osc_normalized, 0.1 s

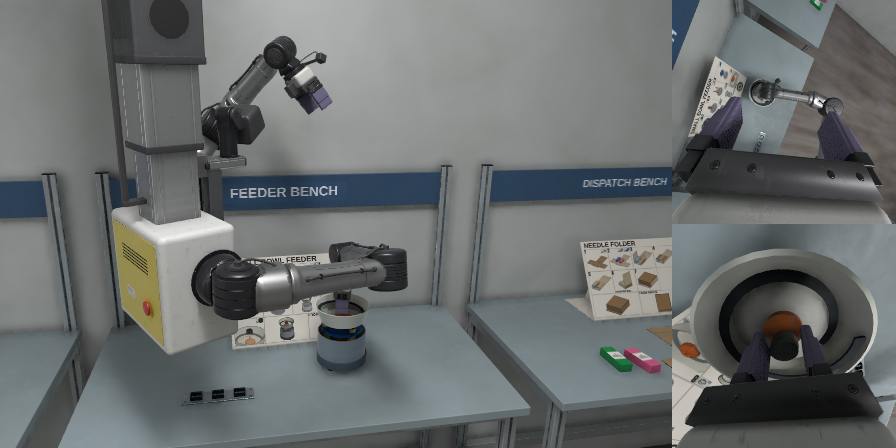R 525 -16 190, 0 0 -100, -70 -71 0, 39. L 469 45 803, 50 -32 -80, -27 -94 20, 94. Base. Camera -470 -1156 922, 62 73 -29, 77 -64 2

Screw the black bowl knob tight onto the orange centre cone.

[0.002, 0.000, -0.002, 0.001, 0.000, 0.334, 0.16, 0.000, 0.000, 0.000, 0.000, 0.000, 0.000, -1.00, 0.000, 0.000, 0.000]
